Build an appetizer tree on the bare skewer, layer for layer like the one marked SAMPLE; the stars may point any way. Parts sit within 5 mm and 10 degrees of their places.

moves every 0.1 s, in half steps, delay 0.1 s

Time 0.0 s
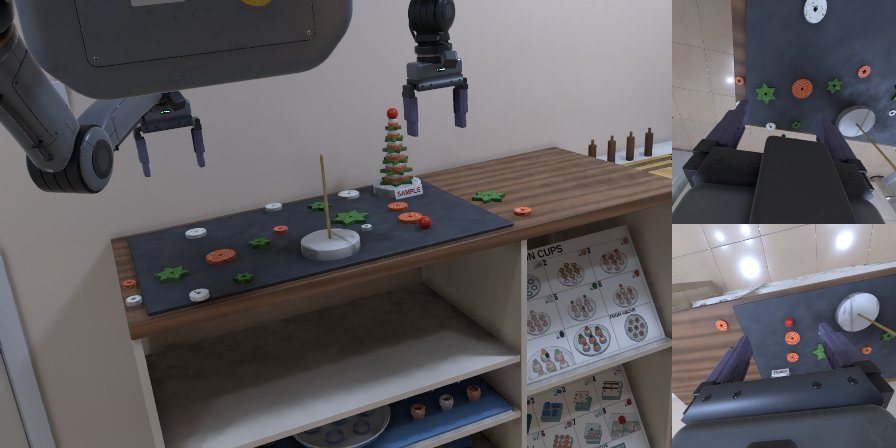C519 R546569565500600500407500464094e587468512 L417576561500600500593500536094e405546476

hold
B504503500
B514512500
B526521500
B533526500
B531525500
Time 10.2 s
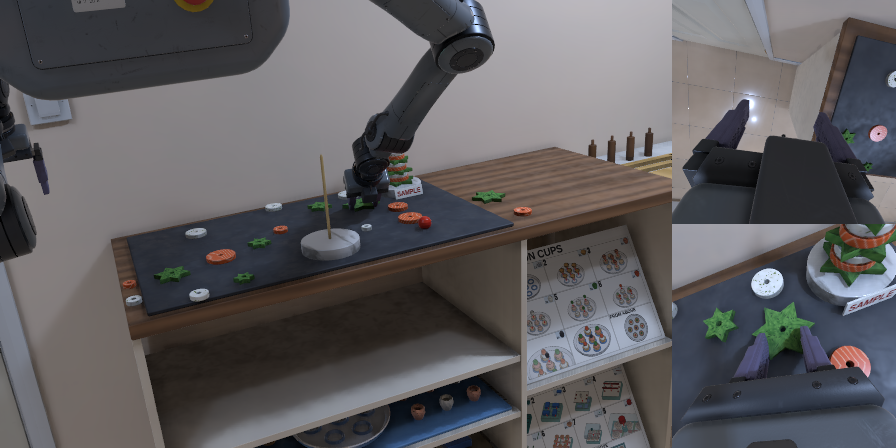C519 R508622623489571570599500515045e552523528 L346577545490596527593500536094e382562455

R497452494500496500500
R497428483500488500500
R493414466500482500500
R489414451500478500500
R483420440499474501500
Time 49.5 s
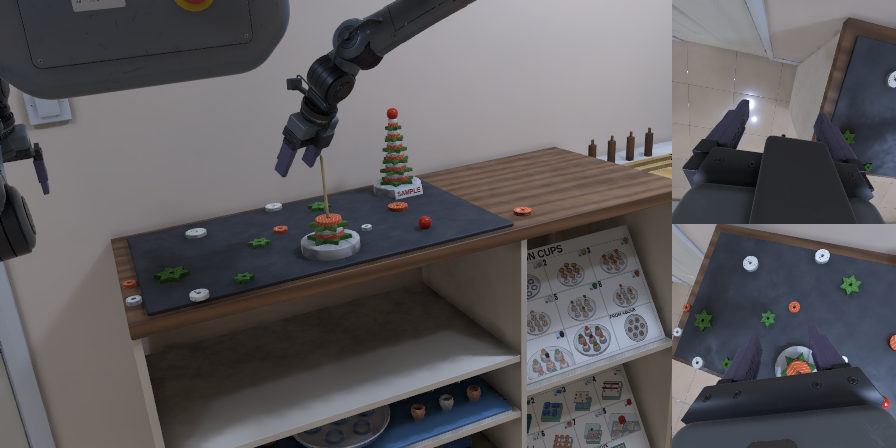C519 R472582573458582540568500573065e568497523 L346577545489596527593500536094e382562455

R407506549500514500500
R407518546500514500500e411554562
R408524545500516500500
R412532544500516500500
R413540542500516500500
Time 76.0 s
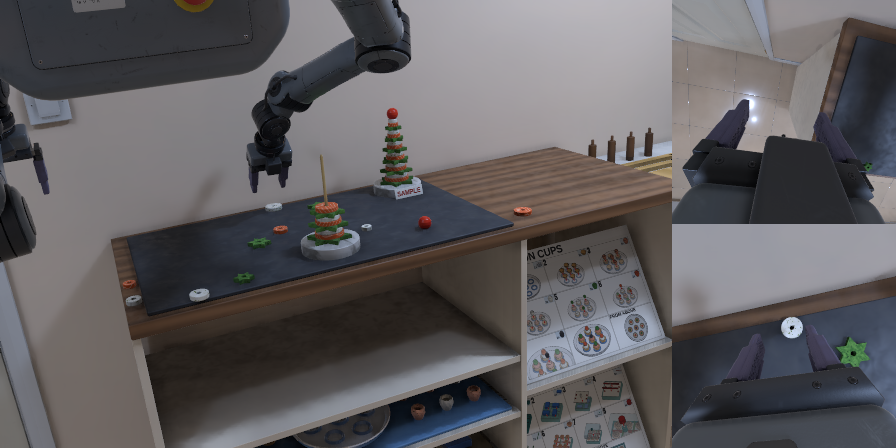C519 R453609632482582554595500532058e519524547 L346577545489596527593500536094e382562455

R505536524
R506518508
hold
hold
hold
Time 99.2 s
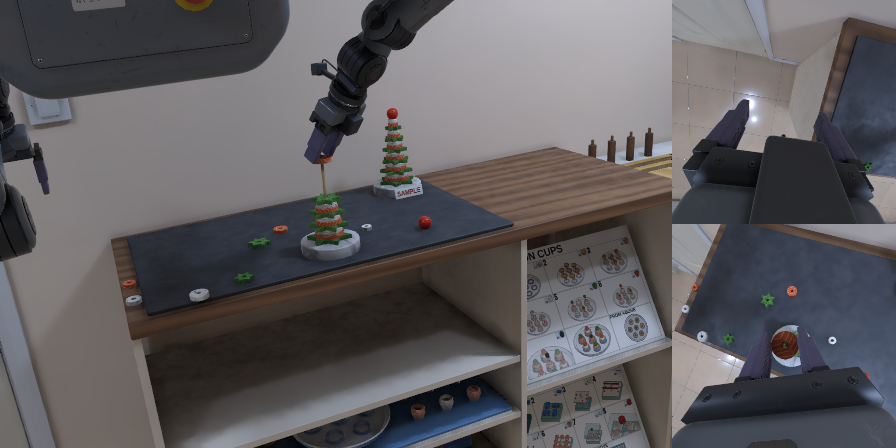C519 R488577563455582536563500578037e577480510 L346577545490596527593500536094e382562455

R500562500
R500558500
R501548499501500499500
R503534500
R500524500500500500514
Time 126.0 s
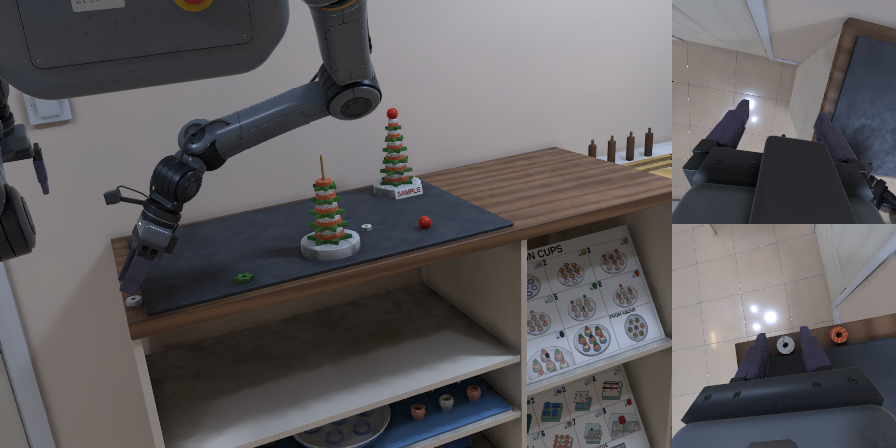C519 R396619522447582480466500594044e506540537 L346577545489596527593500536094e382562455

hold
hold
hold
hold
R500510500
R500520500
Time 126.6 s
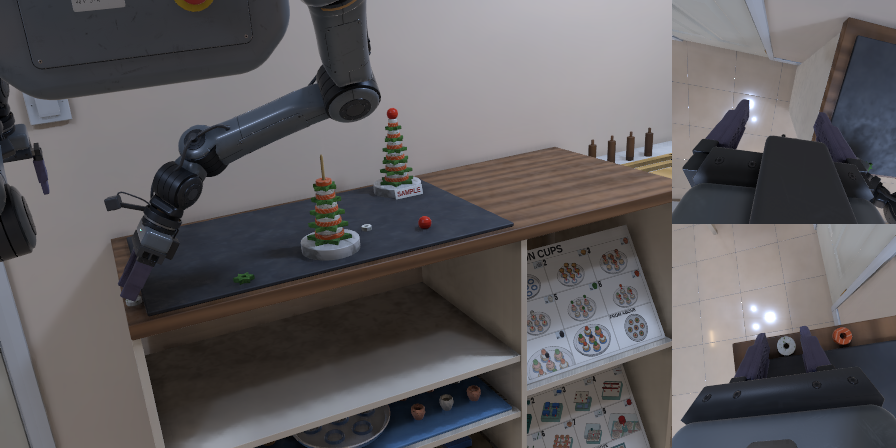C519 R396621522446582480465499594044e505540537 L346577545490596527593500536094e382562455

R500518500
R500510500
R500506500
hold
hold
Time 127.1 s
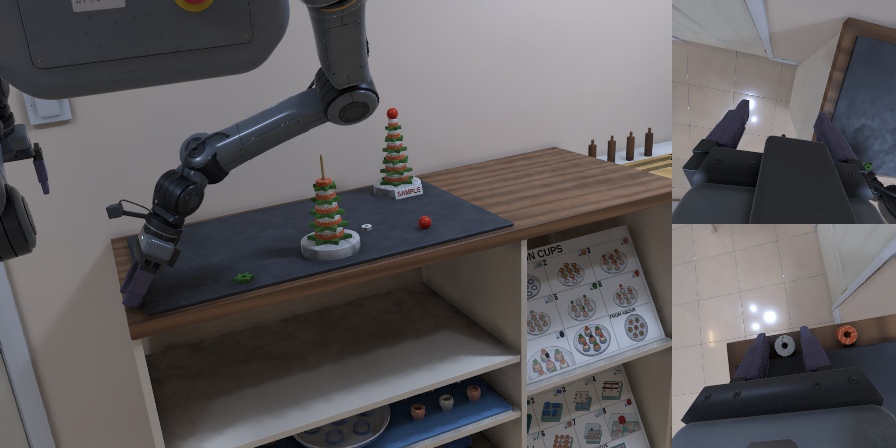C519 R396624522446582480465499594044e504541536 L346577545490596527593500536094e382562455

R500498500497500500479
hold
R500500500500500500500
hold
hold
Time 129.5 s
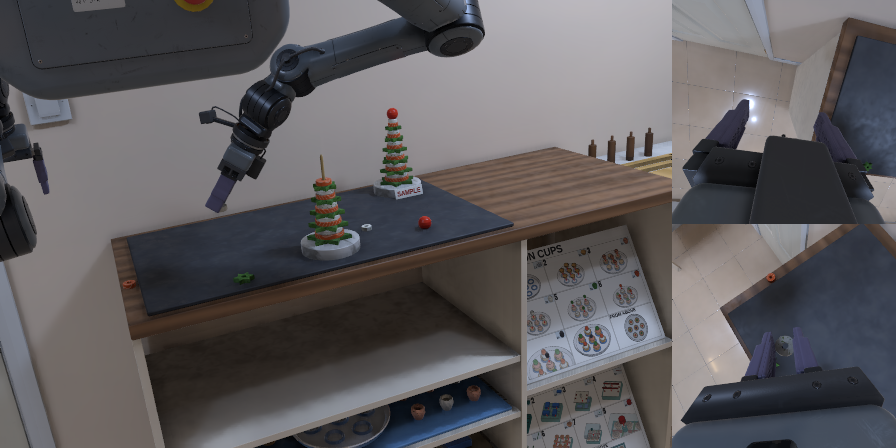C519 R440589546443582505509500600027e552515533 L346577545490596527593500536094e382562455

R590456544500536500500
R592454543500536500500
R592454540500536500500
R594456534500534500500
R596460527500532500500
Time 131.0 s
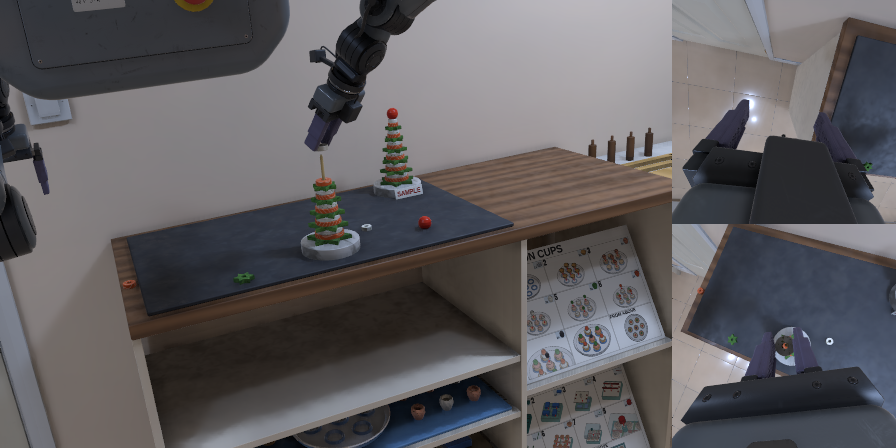C519 R487570563455582536562500578027e578476508 L346577545490596527593500536094e382562455

R499518501
R500524500
R500532500
R500536500
R500538500
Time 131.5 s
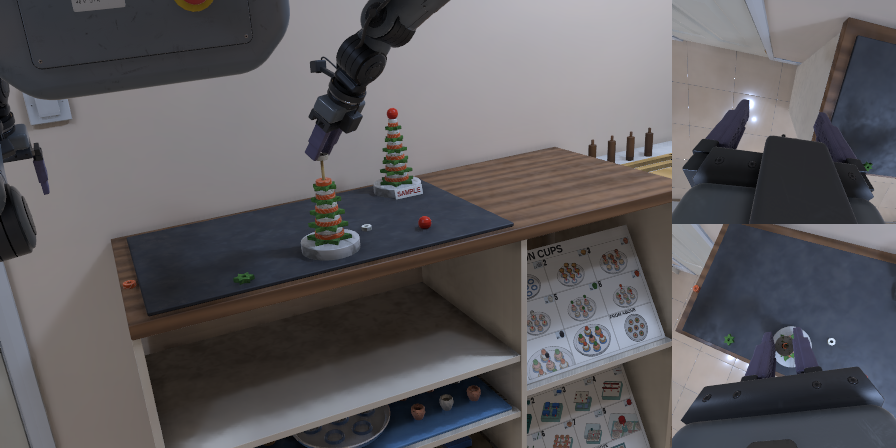C519 R487576563455582536562500578027e577479510 L346577545490596527593500536094e382562455

R501538499
R500532500
R500522500500500500515
R500510500500500500514
hold
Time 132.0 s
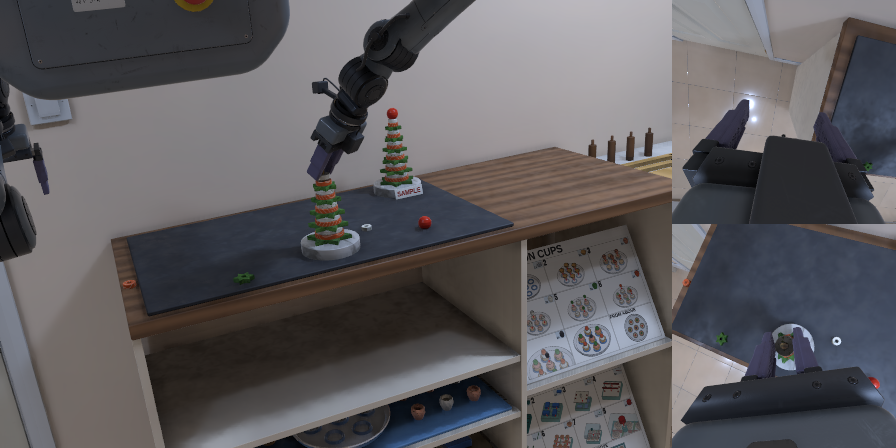C519 R487585563455582536562500578027e576485512 L346577545489596527593500536094e382562455

hold
R500500500
hold
hold
hold
R512478490
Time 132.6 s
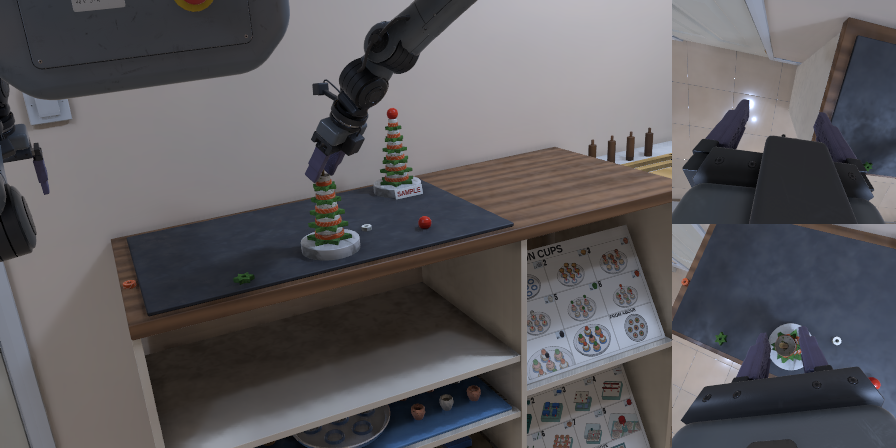C519 R487585563455582536562500578041e576485513 L346577545490596527593500536094e382562455

R525456479
R533450471500498500500
R529460461501494501496e513438457
R513498452503490503500
R491534445503490506500
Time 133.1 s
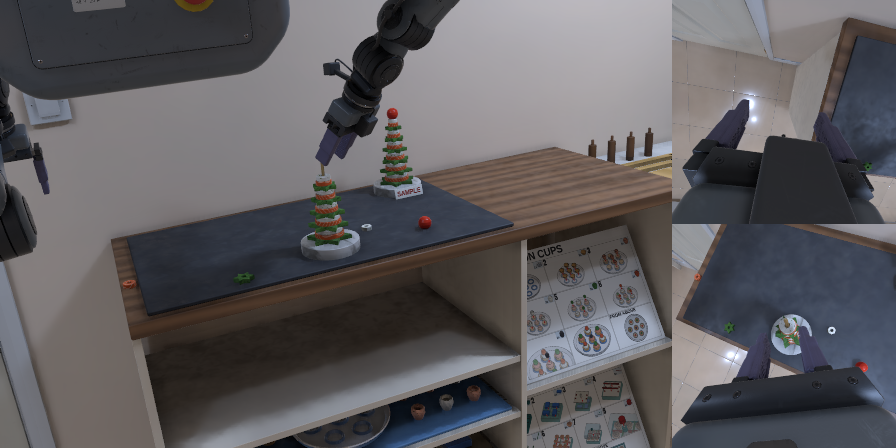C519 R494575556454581535560500580041e579472505 L346577546490596527593500536094e382562455

R470562441503488506500
R455576446504486507500
R441576449504484507500
R432572452504484507500
R425568457504484507500
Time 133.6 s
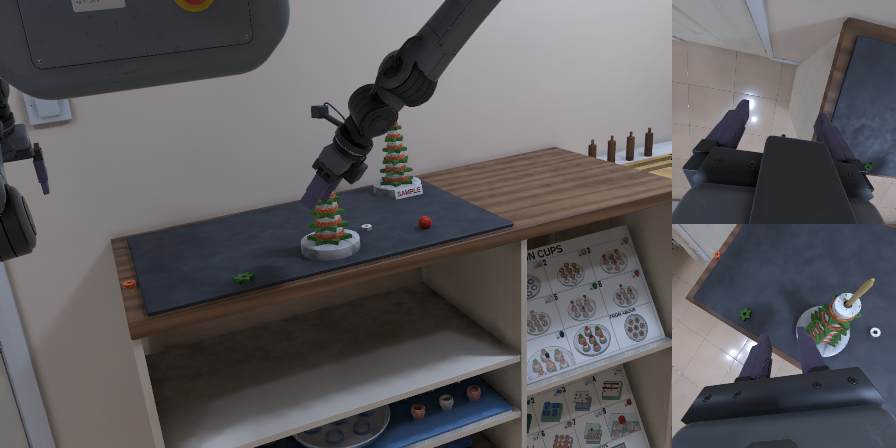C519 R482593541444577531549500587037e577485510 L346577545489596527593500536094e382562455

R420564460504484507500
R413558464503484506500
R411552471502486507500
R413550484502488507500
R423548494502490504500e447572521
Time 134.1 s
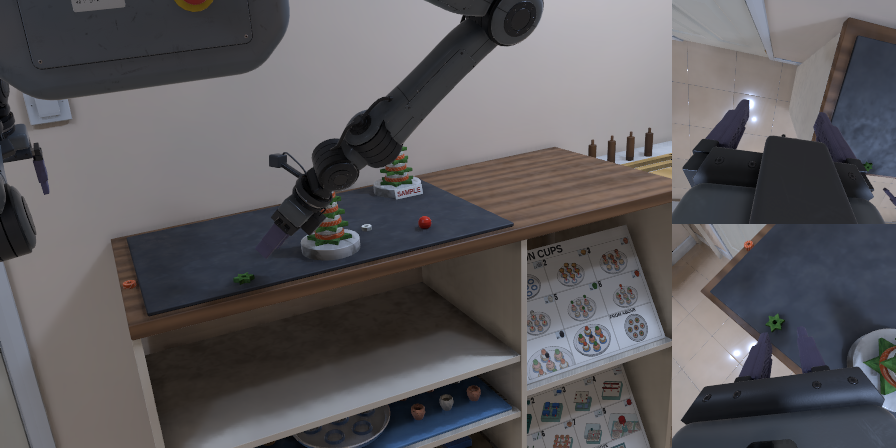C519 R459610531435572525536500593037e567512516 L346577545489596527593500536094e382562455

R450538500501492501500
R479524505
R497512503
hold
hold
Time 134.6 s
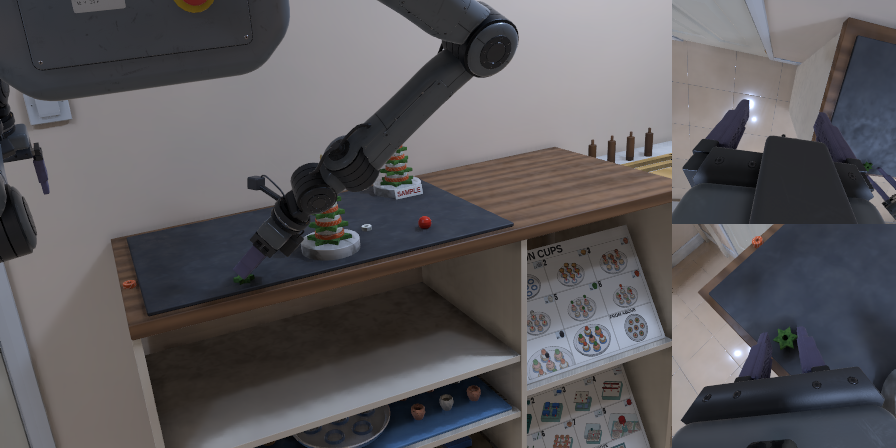C519 R449618531433571522531500595037e558524519 L346577545489596527593500536094e382562455

R501510501
R501520501499498501500
R499518499
R500510500
R501506499
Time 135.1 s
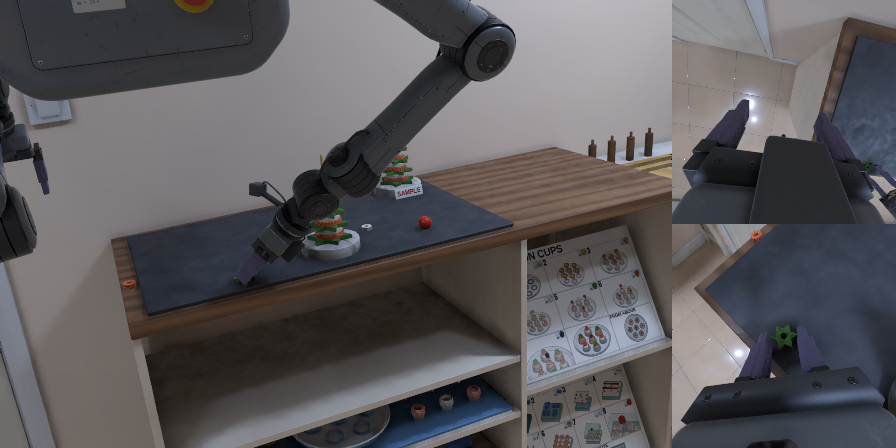C519 R449621531432571521530501595037e557525519 L346577545490596527593500536094e382562455

hold
R500500500
R500500500501500499478
hold
R500500500500500500500
hold
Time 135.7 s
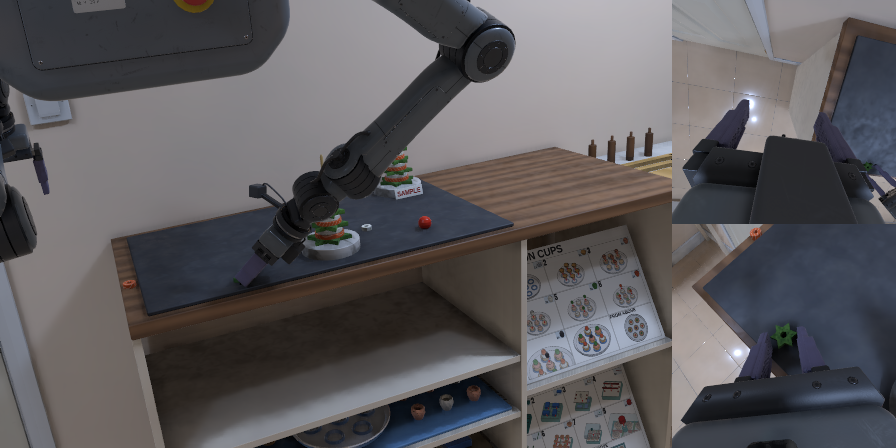C519 R450622531433571522530500595037e557526519 L346577545490596527593500536094e382562455

hold
hold
hold
hold
R501478501
R504452504500502500500
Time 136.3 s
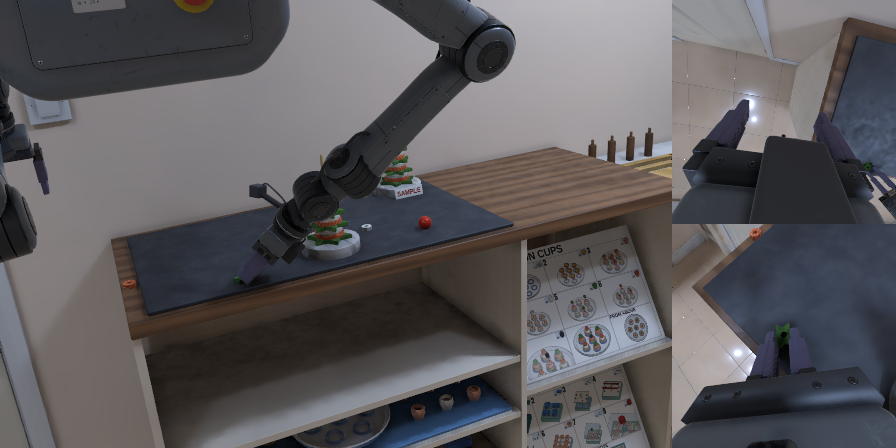C519 R450621531433571521530500595019e557526519 L346577545490596527593500536094e382562455

R516430518500508500500
R528416532500512500500
R541414541500514500500
R548418545500516500500
R551420545500516500500
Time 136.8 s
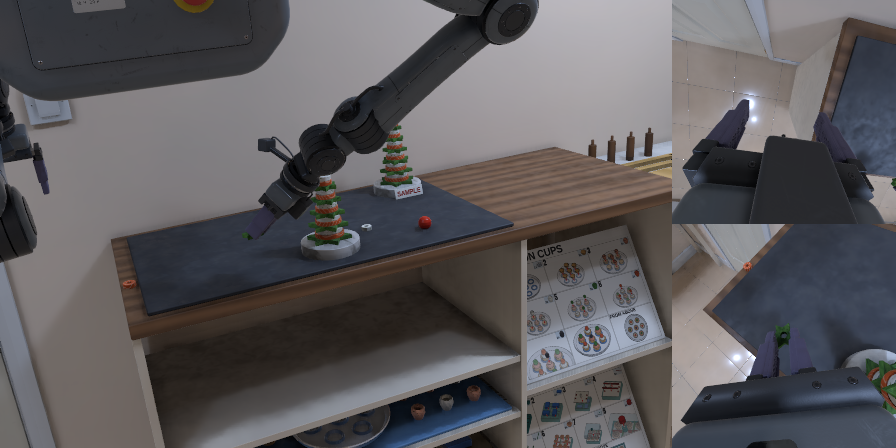C519 R457600539435571528540500592019e566512519 L346577546490596528593500536094e382562455

R555424544499516501500
R561426544499516501500
R563428543501518501500
R568430542500518500500
R570436539500514500500
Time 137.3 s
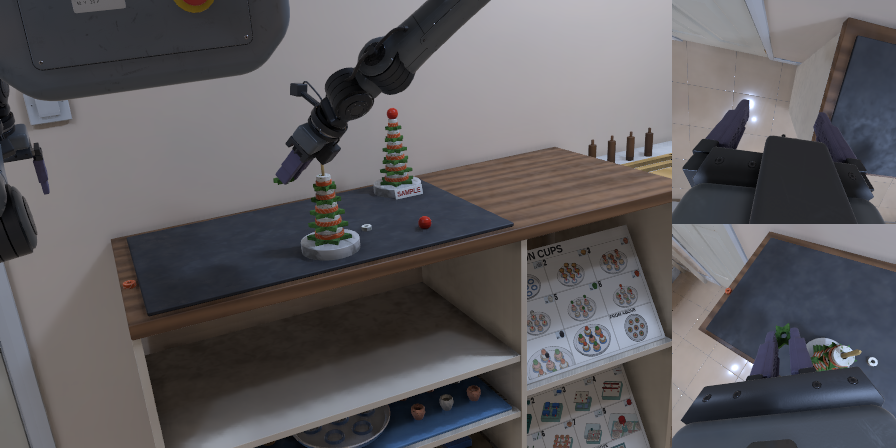C519 R474579551441571538554500584019e576488512 L346577545490596527593500536094e382562455

R570450536500512500500
R565466534500510500500
R545484528500508500500
R523500522
R509506511
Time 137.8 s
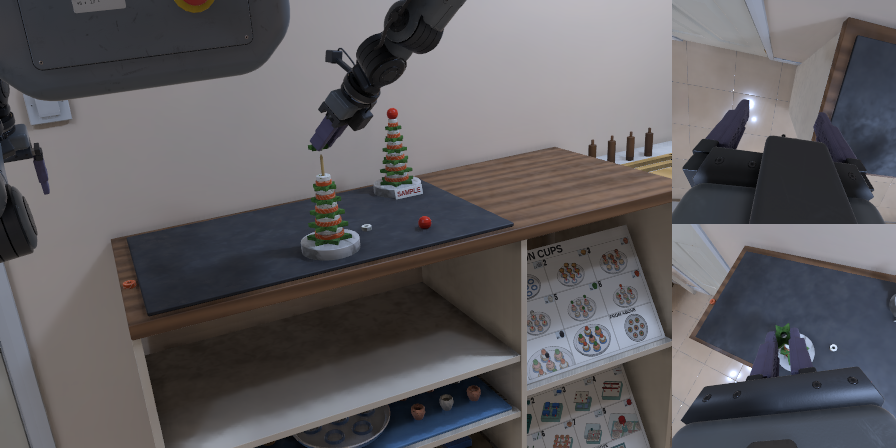C519 R490569560445571544562501578019e579469503 L346577545490596527593500536094e382562455

hold
hold
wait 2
R497504500
R497510500
R499518501
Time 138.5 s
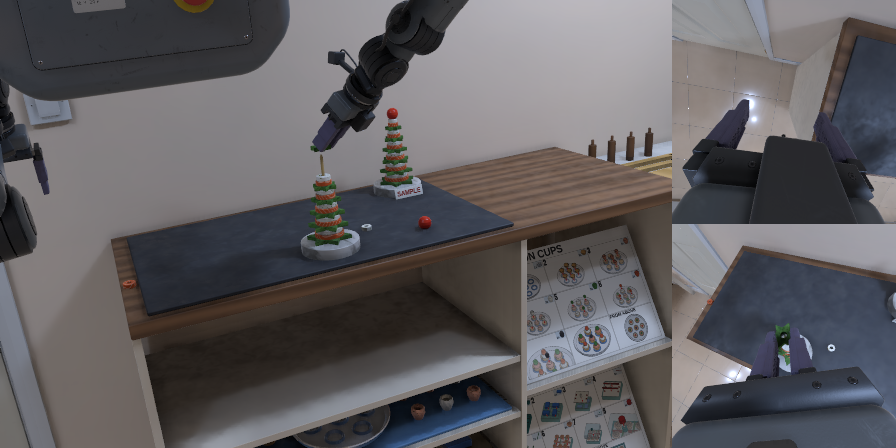C519 R490570561445571544562500578019e579470503 L346577545490596527593500536094e382562455

R500526500
R500536500
R500544500
R501540501
R500530500500500500514
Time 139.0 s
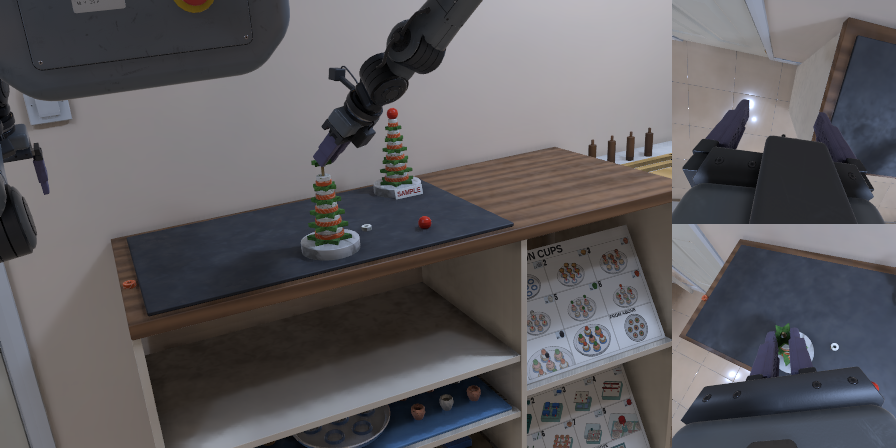C519 R490578561445571544562501578019e578476507 L346577545489596527593500536094e382562455

R500516500
hold
hold
hold
hold
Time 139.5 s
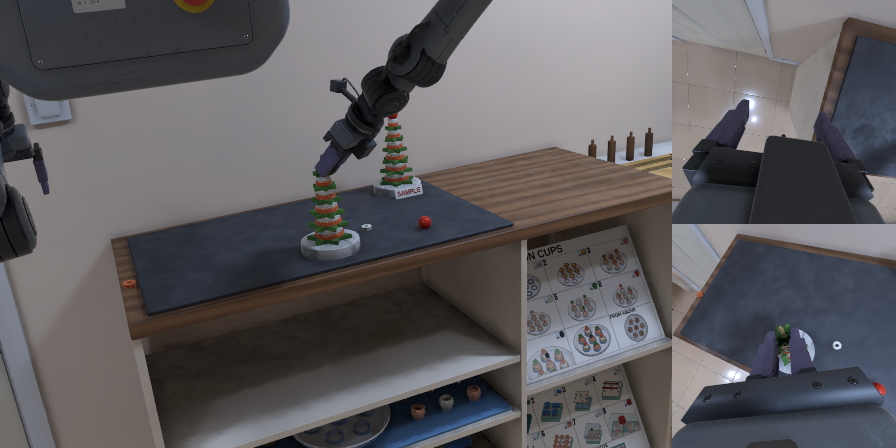C519 R490582561445571544562501578026e578479508 L346577545490596527593500536094e382562455

hold
hold
R514482488
R526464475
R525464468
R506474462500498500508
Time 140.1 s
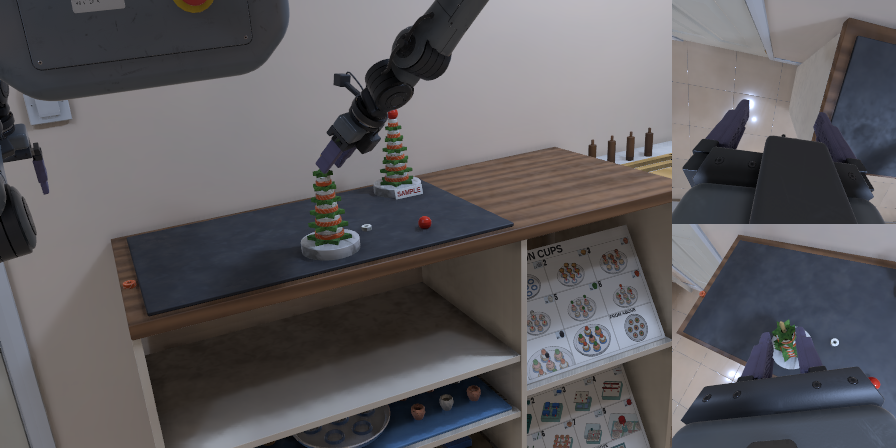C519 R493578558445571544562500578033e579474505 L346577545490596527593500536094e382562455

R470496453500494500500
R438518447500490500500
R415532450499488499500
R408538457500484497500
R404542465500482497500
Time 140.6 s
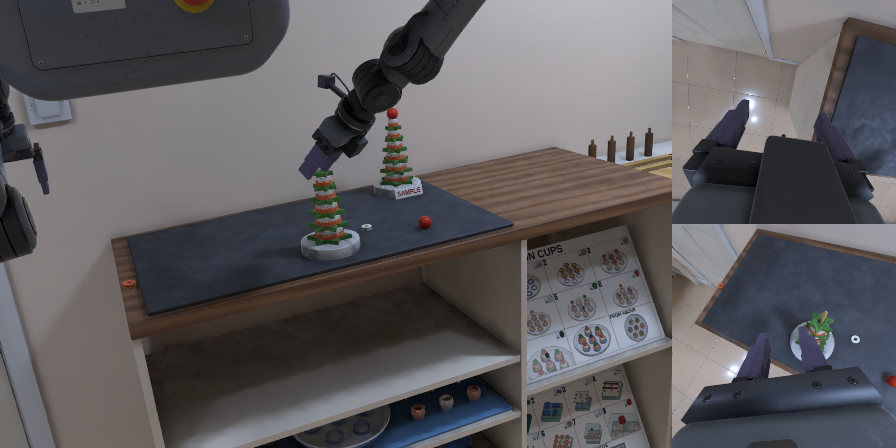C519 R482579546442572540557500582041e578478507 L346577545490596527593500536094e382562455

R403542469497480497500
R402542476497476497500e457592548
R403542480498474496500
R401540486498472496500
R399542487497468494500
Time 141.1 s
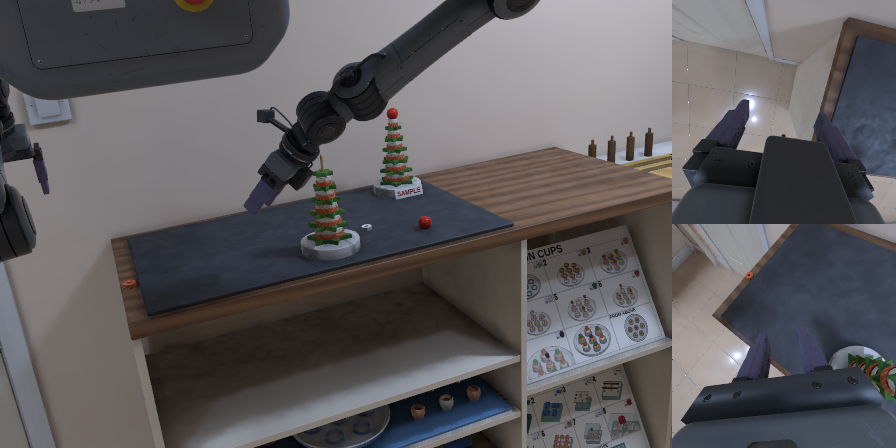C519 R455591538438574526538500592041e568505520 L346577546489596527593500536094e382562455

R399538493497468494500
R401538497500466494500
R401538503500464494500
R400536507498464493500
R401534511500466494500
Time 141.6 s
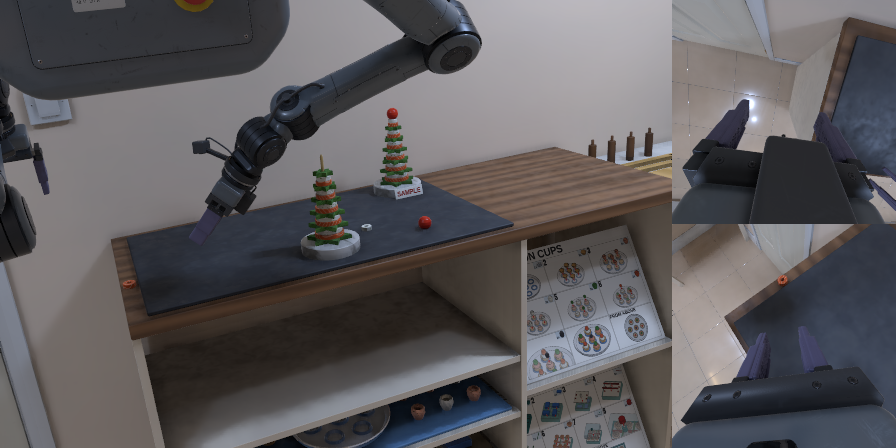C519 R427602536436577505507500600041e544524534 L346577545489596527593500536094e382562455

R403534513500466494500
R406534515500466494500
R406534518501466493500
R410540514503470494500
R420542509501476496500
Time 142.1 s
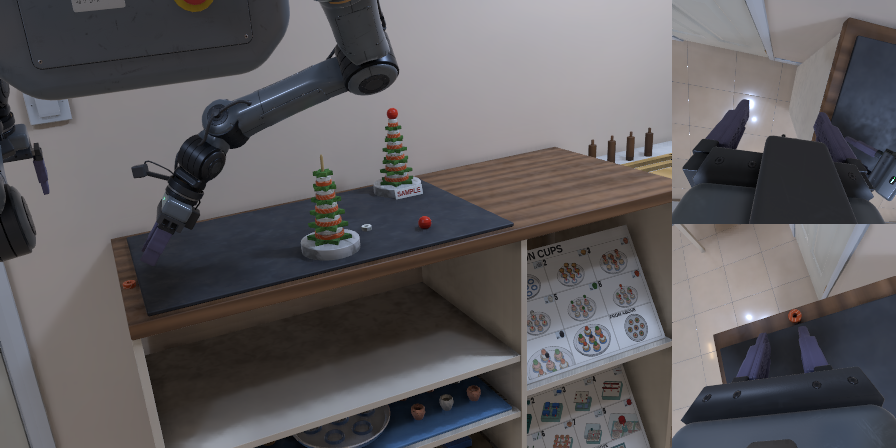C519 R400612540443581484474500597041e510531544 L346577545489596527593500536094e382562455

R452536504500484497500
R480524503501492499500
R497512503
R499502501
hold
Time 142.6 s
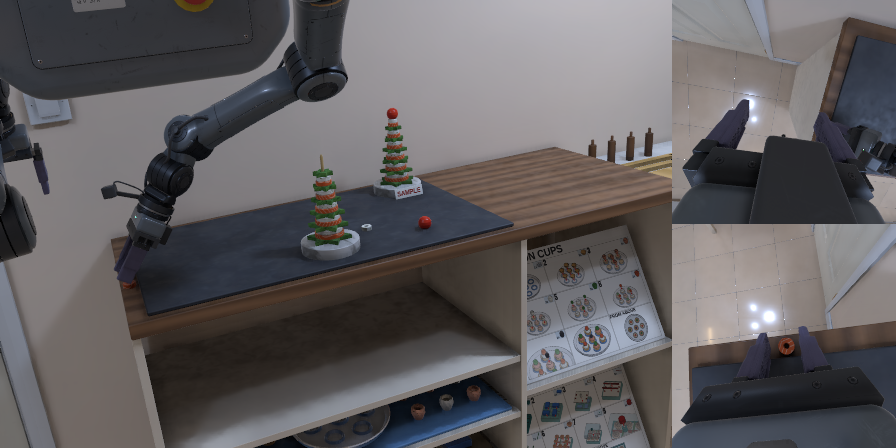C519 R388620541447582477461500592041e491532544 L346577545490596527593500536094e382562455

hold
R501512499
R501520499
R500518497
R500512500
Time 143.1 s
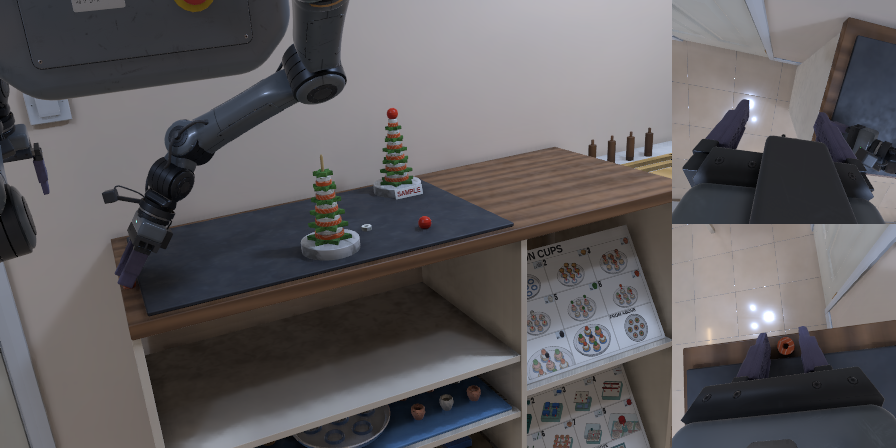C519 R388623541447582478461500592041e491533544 L346577545490596527593500536094e382562455

R500506500
hold
hold
R500500500500500500478
hold
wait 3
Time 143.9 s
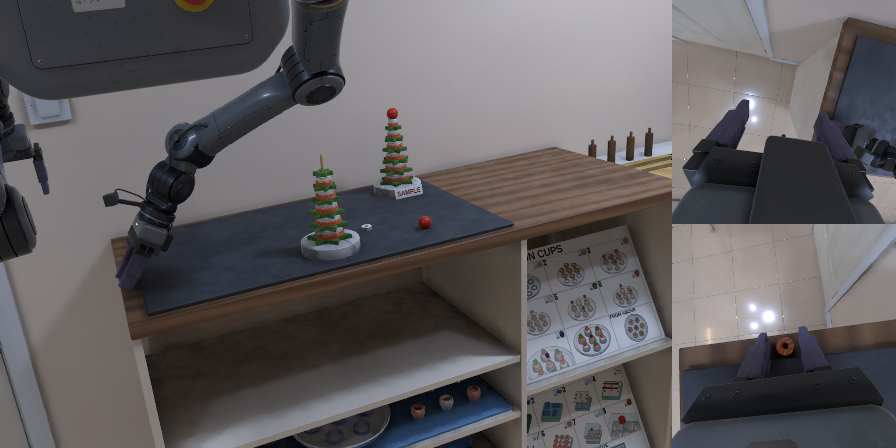C519 R388624541447582478461500592040e490533543 L346577545490596527593500536094e382562455

hold
hold
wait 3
R501476499500502500500
R507450501500504500500
R529430511500512500500
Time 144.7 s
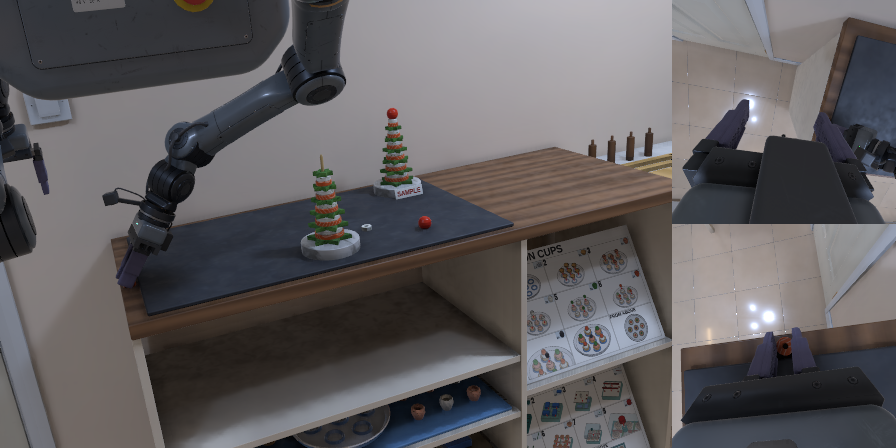C519 R388622541447582478462500592023e491532544 L346577545490596527593500536094e382562455

R550422517500518500500
R573430519500522500500
R586440523499526501500
R593450524499528501500
R596456527499530499500
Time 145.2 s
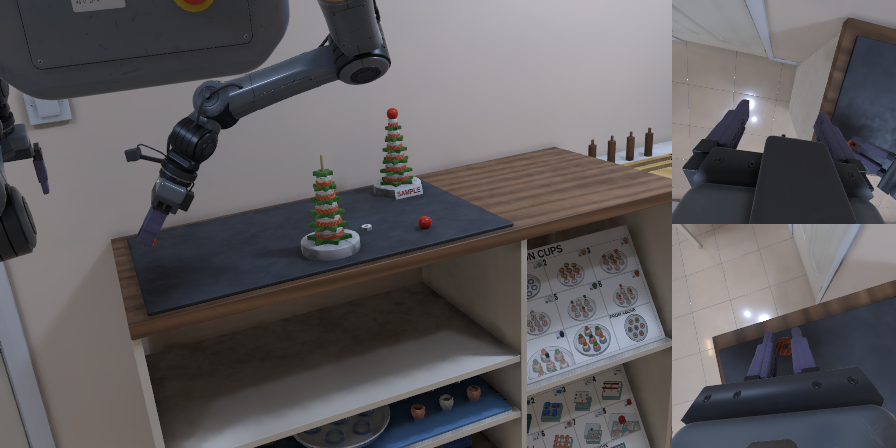C519 R403603545444582488479500598023e515526547 L346577545490596527593500536094e382562455

R596458527499532499500
R598460527500532500500
R600462525500532500500
R600460525500534500500
R600462525500534500500
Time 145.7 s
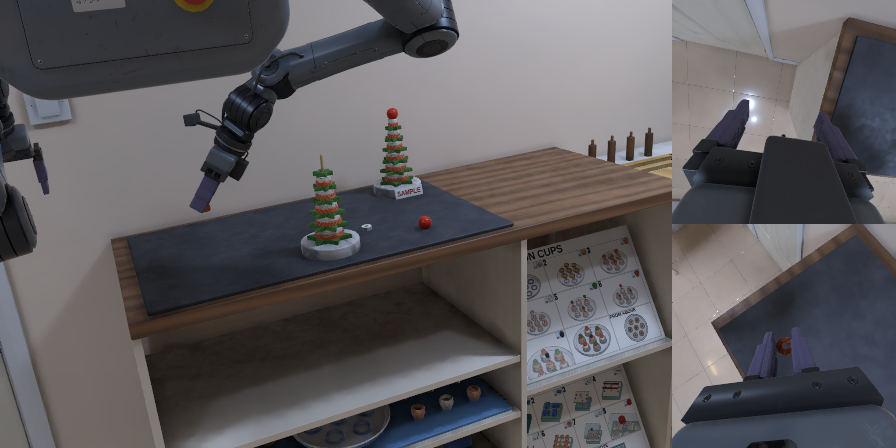C519 R431591553443582506510500600023e543516540 L346577545490596527593500536094e382562455

R598460527500534500500
R598458524500532500500
R597456523500532500500
R600456520500530500500
R600456520500528500500
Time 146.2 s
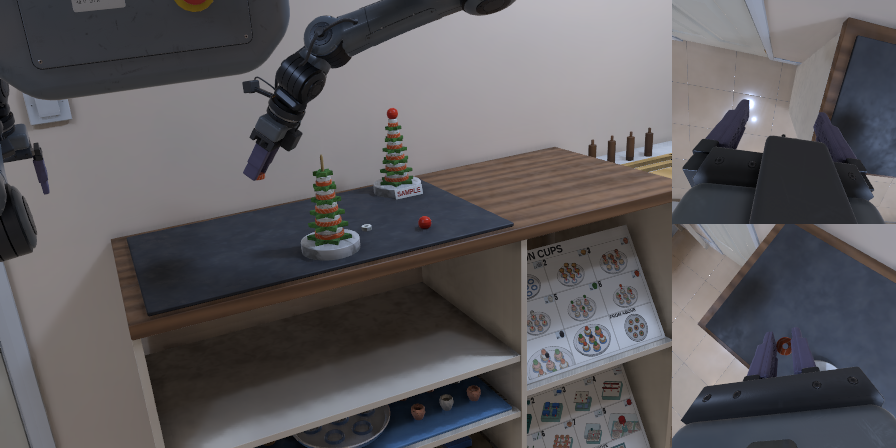C519 R458579560448582523541500591023e565499527 L346577545490596527593500536094e382562455

R599460514500526500500
R594468512500524500500
R574484506500516500500
R550496503500510500500
R524500501
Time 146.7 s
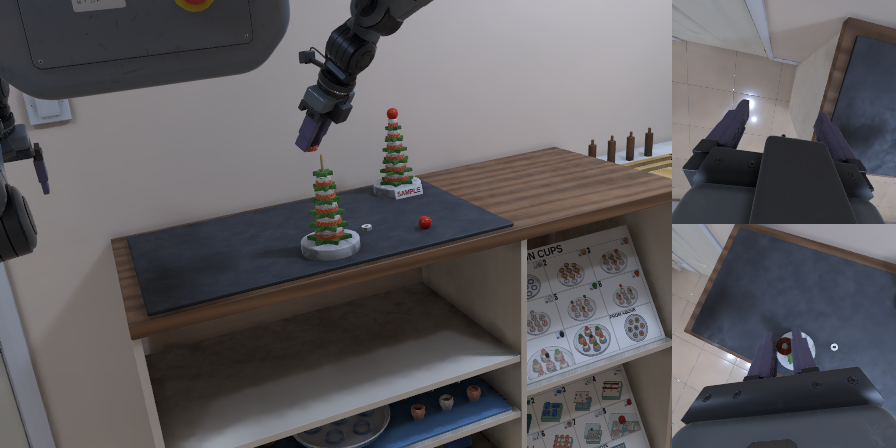C519 R484570563455582535561500580023e577479510 L346577545490596527593500536094e382562455

hold
hold
hold
R500506500
R499512501
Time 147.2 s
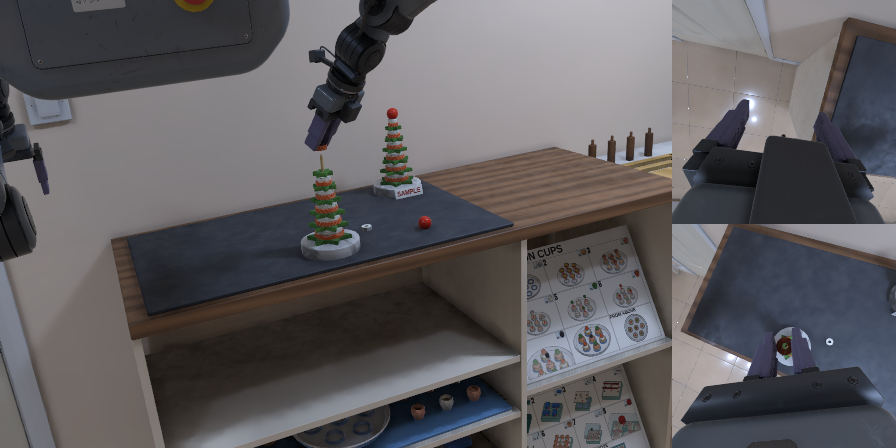C519 R487570563455582536562500578023e578477508 L346577545490596527593500536094e382562455

R500518500
R500524500
R500530500
R500534500
R500530500
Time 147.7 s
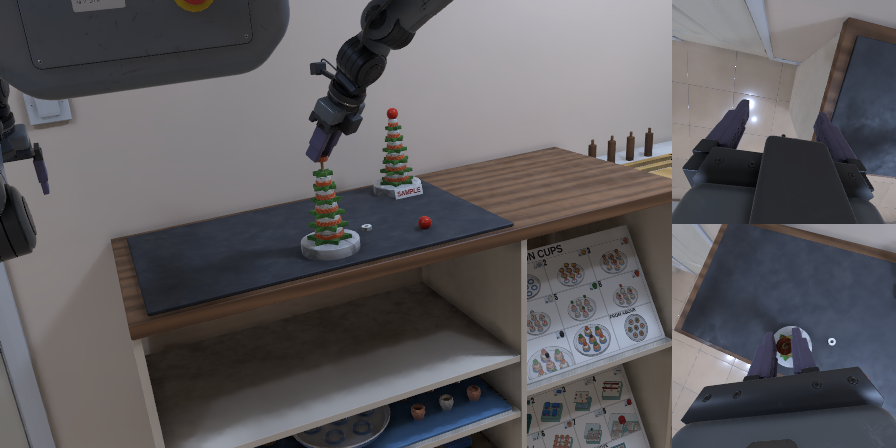C519 R487576564455582536562500578023e577480510 L346577545489596527593500536094e382562455

R499522499500500500514
R500512500
hold
hold
hold
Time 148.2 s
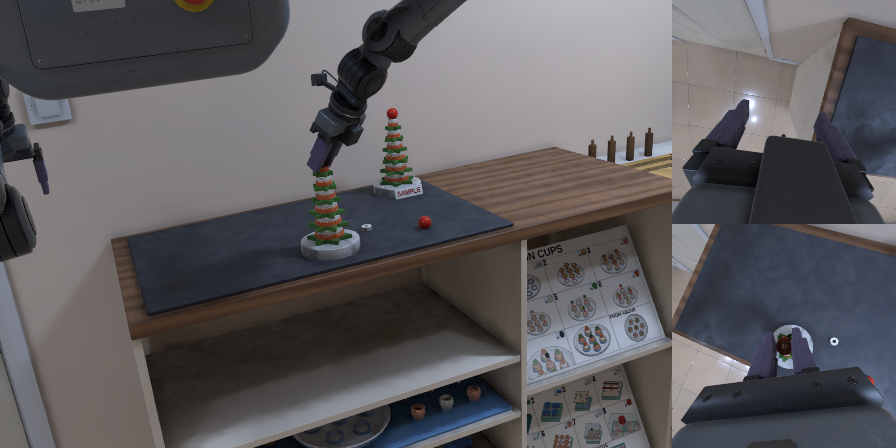C519 R487581563455582536562500578029e577483511 L346577545490596527593500536094e382562455

hold
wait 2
R511480491
R524460484
R536456482
R541466486e513458454
